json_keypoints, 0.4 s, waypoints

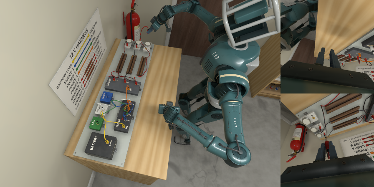R 529 -232 270, 55 -10 -83, 18 98 0, 12. L 312 278 149, 6 -61 -79, 100 9 0, 17. Base. Camera 379 753 1019, 11 -52 -85, -98 -22 1
{"right": {"points": [462.2, -219.6, 369.1, 525.6, -247.8, 269.9, 531.5, -215.9, 269.9]}, "left": {"points": [304.7, 351.1, 243.2, 330.4, 279.3, 148.8, 293.2, 275.8, 148.6]}, "base": [0.0, 0.0, 0.000]}

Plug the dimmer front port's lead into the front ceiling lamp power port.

{"right": {"points": [474.0, -265.6, 210.4, 538.7, -286.9, 111.1, 542.4, -267.2, 111.2]}, "left": {"points": [304.5, 351.2, 243.2, 330.3, 279.3, 148.8, 293.0, 275.8, 148.6]}, "base": [0.0, -0.1, 0.000]}
